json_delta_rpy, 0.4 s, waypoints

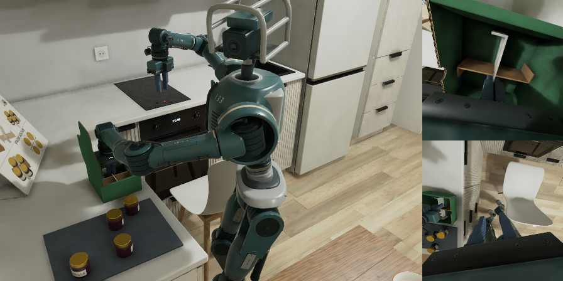R 339 -289 302, 1 0 -100, -59 -81 0, 30. L 531 -46 38, 6 -12 -99, 85 53 -1, 2. Base. Camera 179 1115 839, -3 -87 -49, -100 3 0

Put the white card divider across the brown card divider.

{"right": {"position": {"x": 0.7, "y": -0.6, "z": 0.0}}, "left": {"position": {"x": 0.0, "y": 0.0, "z": -2.0}, "rotation": {"roll": -0.3, "pitch": -0.2, "yaw": -0.7}, "grip": 0.38}, "base": {"forward": -0.9, "left": -0.4, "turn_left": 0.0}}
